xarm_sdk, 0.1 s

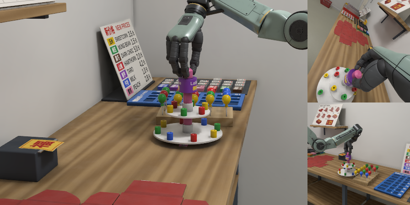R 651 -100 1058, 0 0 -100, 36 93 0, 27, tips 20 32 148, 30 79 150, 8 79 150, -13 48 80. Base. Camera 317 1330 1324, 28 -93 -24, -96 -29 -2
arm.set_servo_cartesian([650.6, -100.1, 1057.8, 179.8, -0.3, 159.1])
arm.set_gripper_position(202)
arm.move_thumb(19.7, 32.4, 148.3)
arm.move_index(30.5, 79.1, 149.7)
arm.move_middle(8.2, 78.7, 149.6)
arm.move_ring(-13.3, 48.2, 79.5)
base.move(0.0, 0.0, 0.0)

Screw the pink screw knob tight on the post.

arm.set_servo_cartesian([650.7, -100.1, 1058.1, 180.2, 0.1, 158.8])
arm.set_gripper_position(178)
arm.move_thumb(19.7, 32.4, 149.3)
arm.move_index(30.5, 75.1, 149.7)
arm.move_middle(8.2, 76.1, 149.6)
arm.move_ring(-13.3, 48.2, 78.9)
